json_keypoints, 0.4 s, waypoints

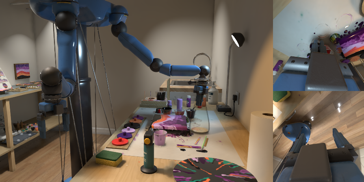R 363 -499 132, 0 0 -100, 1 -100 0, 94. L 595 434 110, -9 -8 -99, -27 -96 10, 9. Base. Camera 1138 -967 426, -60 78 -15, 79 61 -1
{"right": {"points": [362.8, -498.8, 251.8, 362.8, -441.6, 131.9, 363.5, -555.6, 131.8]}, "left": {"points": [605.1, 443.2, 229.7, 591.0, 420.1, 111.9, 598.8, 447.7, 109.0]}, "base": [0.0, 0.0, 0.000]}

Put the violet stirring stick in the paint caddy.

{"right": {"points": [362.9, -498.7, 251.8, 362.9, -441.5, 131.9, 363.5, -555.5, 131.7]}, "left": {"points": [589.8, 459.4, 287.8, 585.7, 439.9, 169.0, 590.2, 459.6, 167.3]}, "base": [0.1, 0.2, 0.000]}
